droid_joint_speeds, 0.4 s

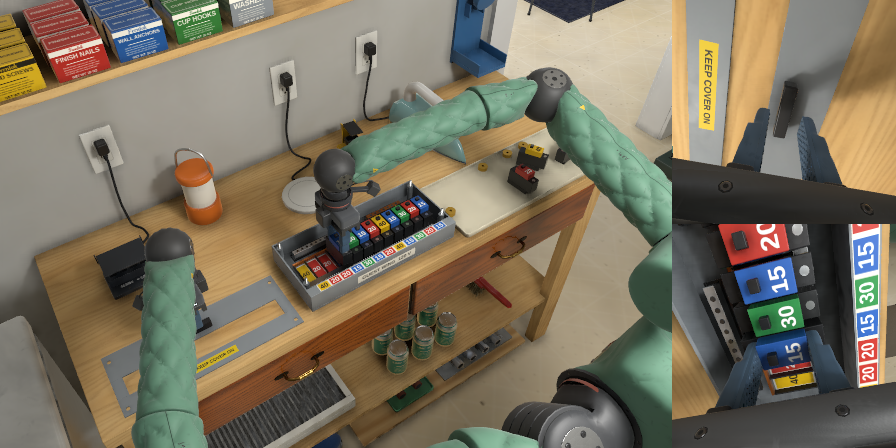R joints 108 6 -97 91 -73 85 -6, 699 230 74, 0 0 -100, -100 3 0, 41. L joints 126 73 -122 100 -80 91 -68, 714 587 54, 0 0 -100, 100 -4 0, 28. Torso joints 511. Base. Camera -67 719 1066, 59 -37 -72, -56 -83 -3

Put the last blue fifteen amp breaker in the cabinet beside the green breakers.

[-0.05, 0.00, -0.03, 0.01, -0.04, -0.04, 0.01, 0.71, 0.00, 0.00, 0.00, 0.00, 0.00, 0.00, 0.00, 0.75, 0.000, 0.000, 0.000, 0.000]
